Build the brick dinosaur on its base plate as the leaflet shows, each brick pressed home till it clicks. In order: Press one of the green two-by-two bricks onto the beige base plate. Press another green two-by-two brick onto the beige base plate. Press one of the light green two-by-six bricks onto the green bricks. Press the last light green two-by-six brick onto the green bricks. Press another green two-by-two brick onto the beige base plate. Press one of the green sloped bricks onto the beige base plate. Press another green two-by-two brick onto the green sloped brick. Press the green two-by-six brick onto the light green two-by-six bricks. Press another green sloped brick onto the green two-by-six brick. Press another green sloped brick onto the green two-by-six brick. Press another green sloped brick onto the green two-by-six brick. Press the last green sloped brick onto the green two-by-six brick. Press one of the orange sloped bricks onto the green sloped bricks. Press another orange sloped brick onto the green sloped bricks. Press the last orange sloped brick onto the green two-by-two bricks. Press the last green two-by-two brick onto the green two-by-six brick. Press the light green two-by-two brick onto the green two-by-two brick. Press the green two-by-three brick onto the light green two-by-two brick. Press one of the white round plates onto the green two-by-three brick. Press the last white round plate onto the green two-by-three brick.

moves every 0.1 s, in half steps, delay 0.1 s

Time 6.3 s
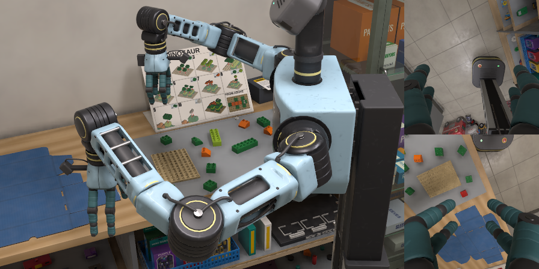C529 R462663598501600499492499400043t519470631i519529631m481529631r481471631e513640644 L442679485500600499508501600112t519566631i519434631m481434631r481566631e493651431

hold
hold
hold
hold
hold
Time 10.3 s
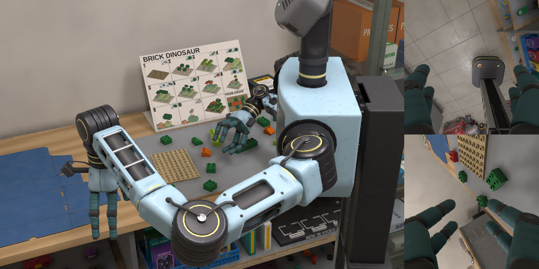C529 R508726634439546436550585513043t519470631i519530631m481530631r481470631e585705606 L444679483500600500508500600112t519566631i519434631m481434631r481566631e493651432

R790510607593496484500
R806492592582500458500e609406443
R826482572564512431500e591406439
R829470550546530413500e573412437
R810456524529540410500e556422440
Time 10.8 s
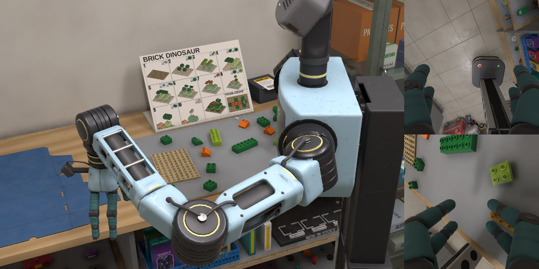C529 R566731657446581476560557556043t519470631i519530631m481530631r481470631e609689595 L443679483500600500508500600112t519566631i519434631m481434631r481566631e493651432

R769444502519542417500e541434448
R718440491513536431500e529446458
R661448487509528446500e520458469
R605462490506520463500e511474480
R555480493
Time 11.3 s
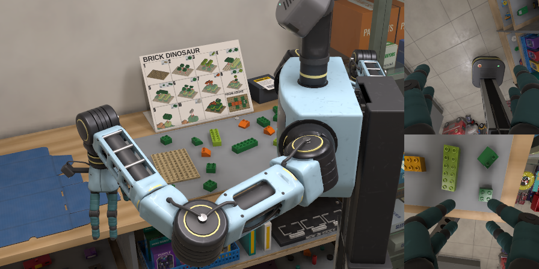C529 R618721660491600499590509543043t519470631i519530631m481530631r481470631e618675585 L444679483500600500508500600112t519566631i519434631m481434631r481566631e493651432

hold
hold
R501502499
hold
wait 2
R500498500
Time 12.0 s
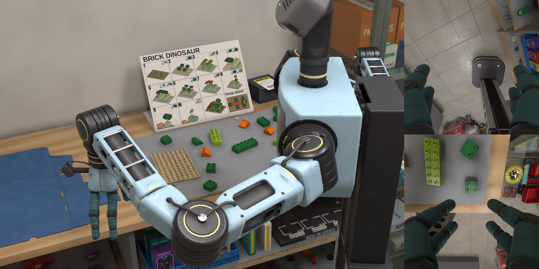C529 R625719659500600500592500538043t519470631i519530631m481530631r481470631e619674584 L444679483500600500508500600112t519566631i519434631m481434631r481566631e493651432

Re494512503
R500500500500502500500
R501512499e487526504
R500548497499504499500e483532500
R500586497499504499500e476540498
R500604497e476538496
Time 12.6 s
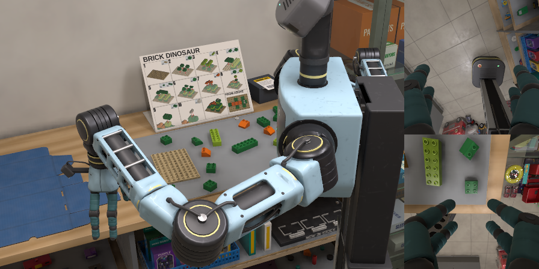C529 R625721659500600500593500537043t519470631i519530631m481530631r481470631e617677584 L444679483500600500508500600112t519566631i519434631m481434631r481566631e493651432

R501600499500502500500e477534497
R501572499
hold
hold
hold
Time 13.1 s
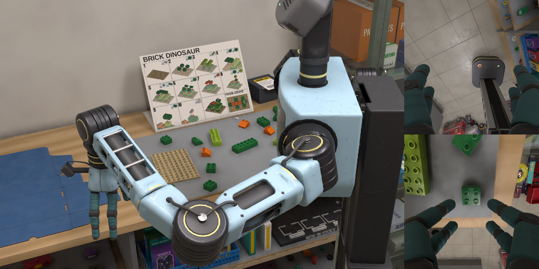C529 R626737659500600499593500536043t519470631i519530631m481530631r481470631e613683584 L444679483500600500508500600112t519566631i519434631m481434631r481566631e493651432

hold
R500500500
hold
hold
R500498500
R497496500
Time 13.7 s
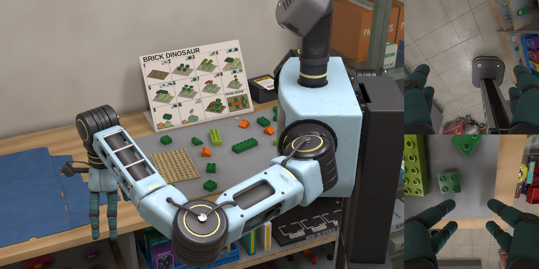C529 R625738659500600500593500536043t519470631i519530631m481530631r481470631e613683583 L444679483500600500508500600112t519566631i519434631m481434631r481566631e493651432

R482494504500496500500
R462492510500492500500
R449494514500488500500
R445500515501488501500
R457506511
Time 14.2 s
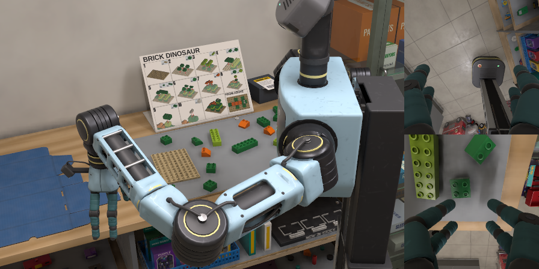C529 R620737660501600500592500540043t519470631i519530631m481530631r481470631e613683584 L444679483500600500508500600112t519566631i519434631m481434631r481566631e493651432

R474508505
R489506503500498500500
hold
hold
hold
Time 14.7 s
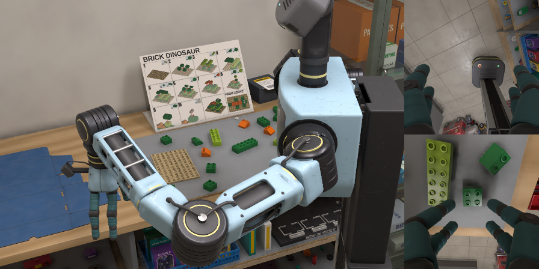C529 R615738661500600500591500542043t519470631i519530631m481530631r481470631e613684585 L444679483500600500508500600112t519566631i519434631m481434631r481566631e493651432

R503514500499498501500
R504526501t500501500i500498500m500498500r500502500e491512503
R504536501t500505499i500493499m500493499r500507499
R504538501501498501500t500504500i500497500m500497500r500503500
R503530500t500511498i500484496m500484496r500516496
R501522499t500500501i500499500m500499500r500501500
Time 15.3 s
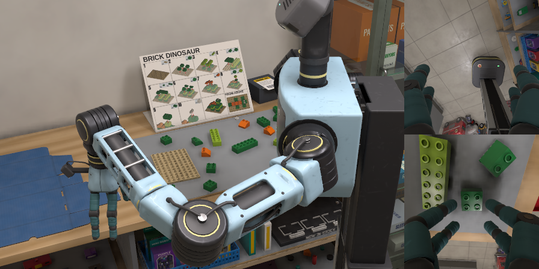C529 R616742661500600499590501543036t519474631i519526631m481526631r481474631e612686586 L444679483500600500508500600112t519566631i519434631m481434631r481566631e493651432

Rt500499500i500502500m500502500r500498500
Rt500496501
Rt500498500i500504501m500504501
Rt500506500i500495501m500495501r500505501
Rt500512500i500489501m500489501r500511501
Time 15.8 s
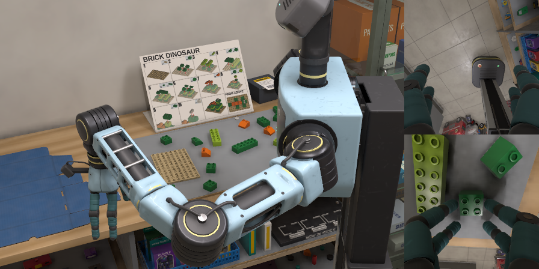C529 R616745661499600500590501543035t519474631i519526631m481525631r481475630e611687585 L444679483500600500508500600112t519566631i519434631m481434631r481566631e493651432

Rt500512500i500488500m500489500
Rt500505498i500490497m500492497r500508497
Rt500517492i500472486m500477488r500522488
R501502501t500528484i500457472m500465475r500535475
Rt500531483i500455469m500466475r500533475
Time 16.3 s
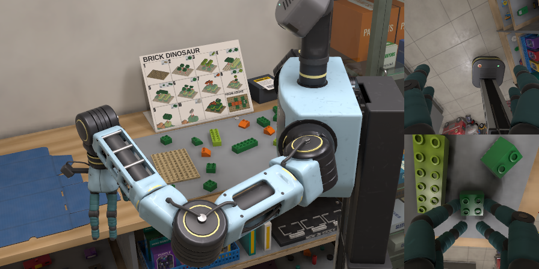C529 R616745661499600500590500543026t519479631i519522632m481511629r481488629e611687585 L443679483500600500508500600112t519566631i519434631m481434631r481566631e493651432

Rt500533482i500453467m500471478r500529478
Rt500532483m500472479r500528479
hold
hold
R501490499
R500478500
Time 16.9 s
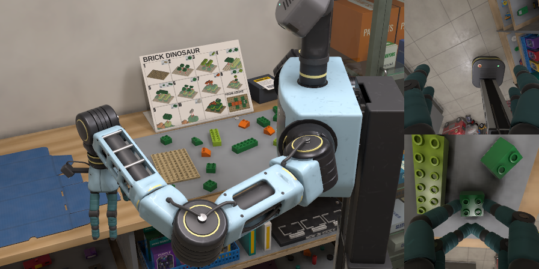C529 R616745661499600500590500543024t519481630i519521631m481504625r481495625e611687585 L444679483500600500508500600112t519566631i519434631m481434631r481566631e493651432

R491462503
R477450508
R443446519e501502521
R405448532500502500500e493512538
R364462541500504500500e480526556
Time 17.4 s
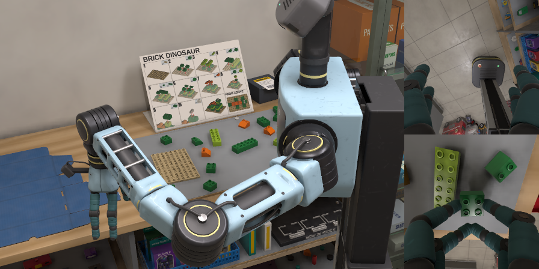C529 R612738662500600500590500544024t519481630i519521631m481504625r481495625e612685586 L444679483500600500508500600112t519566631i519434631m481434631r481566631e493651432

R334476545500506500500e470534572
R319488544500506500500e460538582
R313494538500506500500e465524590
R312496528500506500500e467512594
R313498518e467502600
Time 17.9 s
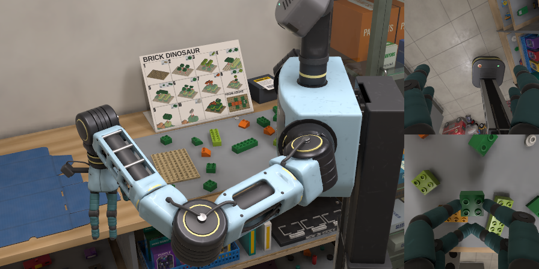C529 R577733671501600500592499540024t519481630i519521631m481504625r481495625e607691599 L443679483500600500508500600112t519566631i519434631m481434631r481566631e493651432

R313498510501506501500e464492606
R313498501e458482614
R315498491501506501500e447480614
R316500481e433474617
R316500473499506501500e418472614
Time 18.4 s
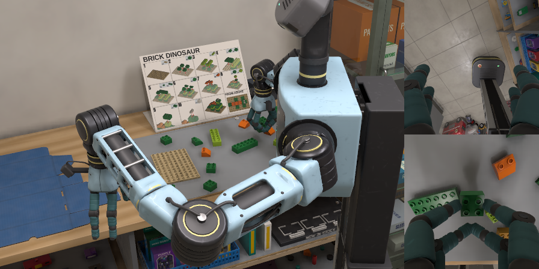C529 R540733672502600501593498537024t519481630i519521631m481504625r481495625e599689621 L443679483500600500508500600112t519566631i519434631m481434631r481566631e493651432

R316500464499506501500e404466611
R318498455499506501500
R319498448500506503500
R321498440500506503500e357488560
R324500435501506501500e346498537
